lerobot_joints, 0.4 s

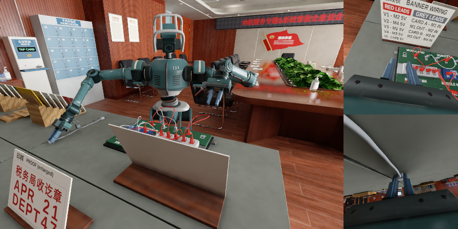R joints 81 83 -114 82 -146 19 -107, 499 -625 16, 69 -31 -66, 40 92 -1, 15. L joints 69 76 -50 124 -101 67 25, 480 271 268, 66 -29 -70, -40 -92 0, 30. Torso joints 357. Base. Camera 1227 173 512, -92 -12 -38, -12 99 -1
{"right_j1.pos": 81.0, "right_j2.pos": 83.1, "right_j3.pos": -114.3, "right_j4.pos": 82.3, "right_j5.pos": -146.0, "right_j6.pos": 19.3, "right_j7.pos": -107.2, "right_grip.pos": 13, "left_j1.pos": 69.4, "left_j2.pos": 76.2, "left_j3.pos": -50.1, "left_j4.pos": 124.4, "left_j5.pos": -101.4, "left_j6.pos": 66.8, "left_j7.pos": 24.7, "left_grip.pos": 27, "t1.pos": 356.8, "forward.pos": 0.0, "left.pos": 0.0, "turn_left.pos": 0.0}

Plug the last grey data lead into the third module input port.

{"right_j1.pos": 87.5, "right_j2.pos": 86.6, "right_j3.pos": -113.4, "right_j4.pos": 87.3, "right_j5.pos": -130.6, "right_j6.pos": 26.7, "right_j7.pos": -124.7, "right_grip.pos": 0, "left_j1.pos": 69.3, "left_j2.pos": 76.2, "left_j3.pos": -50.1, "left_j4.pos": 124.4, "left_j5.pos": -101.4, "left_j6.pos": 66.8, "left_j7.pos": 24.7, "left_grip.pos": 27, "t1.pos": 356.8, "forward.pos": -0.1, "left.pos": -0.1, "turn_left.pos": 0.0}
